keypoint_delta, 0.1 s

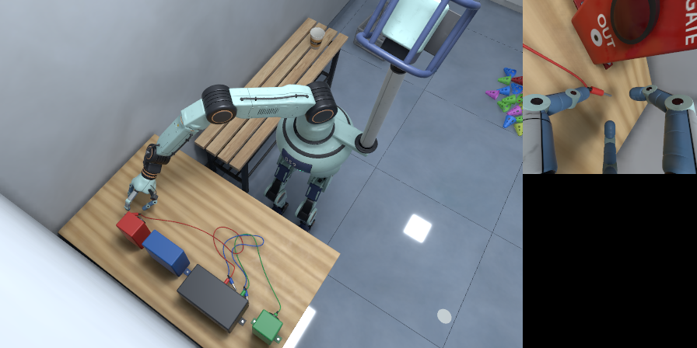R -482 1485 633, -47 72 -52, -87 -47 15, 64, tips 0 -40 142, 34 20 142, -34 20 142. Base. Camera 1551, 1 89 46, 100 -2 0

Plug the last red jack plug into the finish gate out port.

R488505495498505508493495504t500500500i500500500m500500500 B500500500
